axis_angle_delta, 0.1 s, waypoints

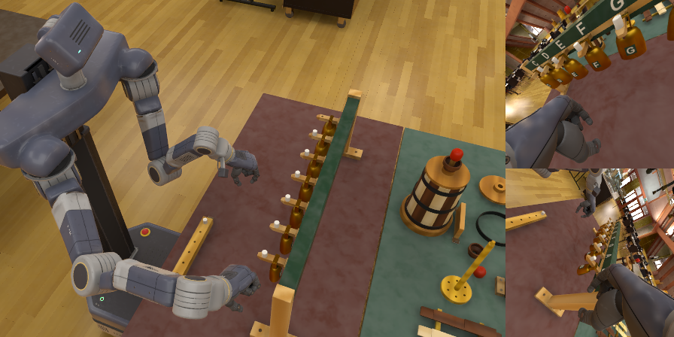R 638 -301 305, 34 1 -94, -3 100 0, 18, tips 15 24 125, 15 70 125, 6 43 74, -10 40 66, -22 39 60. L 473 135 172, -1 2 -100, -82 -58 0, 16, tips 15 -25 124, 15 -68 125, 6 -43 75, -10 -40 66, -21 -39 60. Base. Camera 815 -703 1256, -24 62 -75, 93 36 0

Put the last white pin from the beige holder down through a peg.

right position: 0.0 0.1 0.0; rotation: -0.81 -0.13 -0.57 0.3; gripper: 1.8; thumb: 0.1 -0.1 0.0; index: 0.0 0.0 0.0; middle: 0.0 0.1 0.0; ring: 0.0 0.1 -0.1; little: 0.0 0.0 -0.1
left position: -3.2 -3.6 -1.9; rotation: 0.61 0.79 0.02 1.8; gripper: 1.6; thumb: 0.0 0.0 0.0; index: 0.0 0.0 0.0; middle: 0.0 0.0 0.0; ring: 0.0 0.0 0.0; little: 0.0 0.0 0.0
base: 0.0 0.0 0.0
